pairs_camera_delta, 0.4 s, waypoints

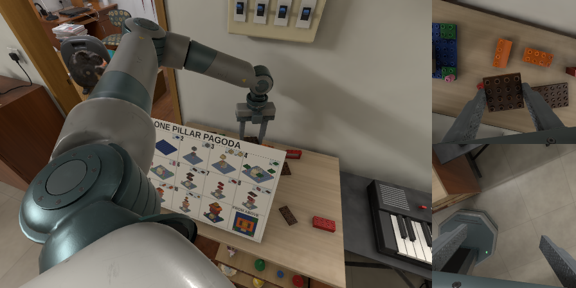R 478 319 199, 0 71 71, 61 56 -56, 128. L 137 -12 815, 1 71 71, 100 -4 2, 63. Base. Head 52 45. Camera 1471, 0 -71 -71

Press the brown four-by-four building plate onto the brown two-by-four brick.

R: position x=+0 y=-1 z=+0 | L: position x=-111 y=-46 z=+34 rotation rx=+0.3 ry=+7.2 rz=+8.3 grip=-10 | base forward=+0 left=+0 turn_left=+0.0 | head pan=-0.1 tilt=+0.0
